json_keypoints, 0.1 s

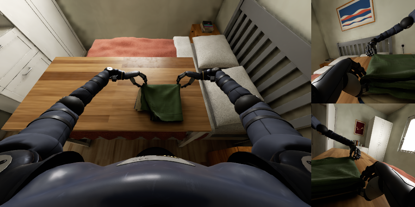R 595 -173 68, -25 61 -75, 49 75 45, 26, tips 15 26 124, 21 67 126, 4 67 125, -12 67 121, -27 69 109. L 595 88 70, -25 -61 -76, -49 75 -44, 25, tips 15 -27 124, 21 -67 126, 4 -67 126, -13 -68 122, -27 -69 110. Base. Head 0 60. Camera 117 0 632, 50 0 -87, 0 -100 0
{"right": {"points": [624.7, -246.7, 158.8, 583.9, -190.5, 58.3, 606.3, -156.4, 78.6], "thumb": [15.2, 26.4, 124.2], "index": [20.7, 66.9, 125.5], "middle": [3.9, 67.0, 125.4], "ring": [-12.5, 67.5, 121.4], "little": [-27.5, 69.3, 109.4]}, "left": {"points": [624.8, 160.7, 160.3, 584.1, 105.0, 59.5, 606.2, 70.9, 79.7], "thumb": [15.3, -26.8, 124.1], "index": [20.8, -67.0, 125.7], "middle": [3.8, -67.1, 125.7], "ring": [-12.6, -67.7, 121.9], "little": [-27.5, -69.4, 109.5]}, "base": [0.0, 0.0, 0.000], "head": [0.002, 1.049]}

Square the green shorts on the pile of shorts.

{"right": {"points": [620.2, -256.1, 161.0, 582.9, -200.7, 58.7, 604.5, -166.5, 79.5], "thumb": [15.1, 26.5, 124.2], "index": [20.6, 67.1, 125.6], "middle": [4.1, 67.4, 125.6], "ring": [-12.2, 66.9, 121.3], "little": [-27.4, 69.5, 109.4]}, "left": {"points": [620.2, 170.6, 161.0, 583.0, 115.1, 58.8, 604.5, 80.7, 79.8], "thumb": [15.2, -26.3, 124.0], "index": [20.8, -66.9, 125.7], "middle": [3.8, -67.7, 125.6], "ring": [-12.8, -67.1, 122.3], "little": [-27.4, -69.6, 109.5]}, "head": [0.004, 1.049]}
